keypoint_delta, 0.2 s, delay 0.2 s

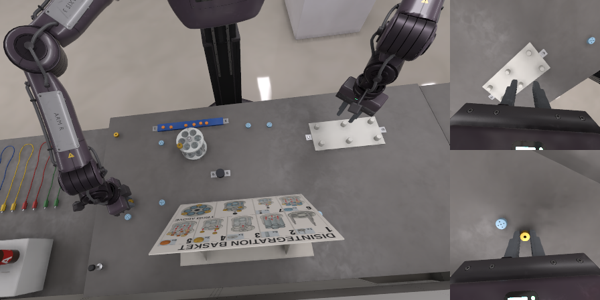R -407 772 144, 0 100 0, -50 0 86, 19. L 327 634 377, 0 100 0, -74 0 67, 30. Base. Camera 790, -8 92 39, 100 9 0

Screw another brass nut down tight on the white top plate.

R529455522505500510496500491 L500500500 B500500500
